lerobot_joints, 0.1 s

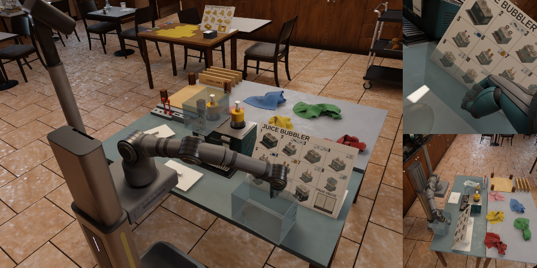R joints 82 74 33 47 -1 60 -66, 340 -469 87, -14 17 -97, 99 -2 -15, 0, tips 14 33 103, 18 42 104, 3 43 105. Torso joints 573. Base. Camera -507 -818 1005, 64 53 -55, 60 -80 -7
{"j1.pos": 81.9, "j2.pos": 73.5, "j3.pos": 32.6, "j4.pos": 47.0, "j5.pos": -1.5, "j6.pos": 60.4, "j7.pos": -66.3, "grip.pos": 0, "thumb_x.pos": 13.5, "thumb_y.pos": 33.3, "thumb_z.pos": 103.0, "index_x.pos": 17.5, "index_y.pos": 42.3, "index_z.pos": 104.0, "middle_x.pos": 3.5, "middle_y.pos": 42.9, "middle_z.pos": 105.2, "t1.pos": 573.2, "forward.pos": 0.0, "left.pos": 0.0, "turn_left.pos": 0.0}

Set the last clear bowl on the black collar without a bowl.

{"j1.pos": 81.7, "j2.pos": 73.3, "j3.pos": 32.3, "j4.pos": 47.2, "j5.pos": -1.7, "j6.pos": 60.6, "j7.pos": -65.8, "grip.pos": 0, "thumb_x.pos": 19.4, "thumb_y.pos": 69.1, "thumb_z.pos": 78.4, "index_x.pos": 15.4, "index_y.pos": 17.6, "index_z.pos": 86.9, "middle_x.pos": 4.8, "middle_y.pos": 25.6, "middle_z.pos": 94.3, "t1.pos": 573.3, "forward.pos": 0.1, "left.pos": -0.1, "turn_left.pos": 0.0}
